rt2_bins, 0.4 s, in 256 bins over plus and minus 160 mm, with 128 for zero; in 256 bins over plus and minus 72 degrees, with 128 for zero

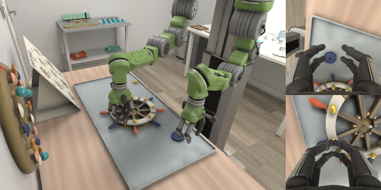R 600 61 60, 1 -1 -100, -100 1 -1, 0, tips 18 -6 146, 18 5 144, -18 6 146, -18 -5 146. L 412 308 73, 0 0 -100, 97 25 0, 42, tips 19 29 147, 18 -29 147, -18 -29 147, -18 29 147. Base. Camera 881 723 630, -43 -72 -54, -87 50 3

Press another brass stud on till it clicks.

0 129 128 141 128 128 128 255 128 126 130 128 131 130 128 131 130 128 125 130 128 128 128 128 128 128 170 128 128 128 128 128 128 128 128 128 128 128 128 128 128 128
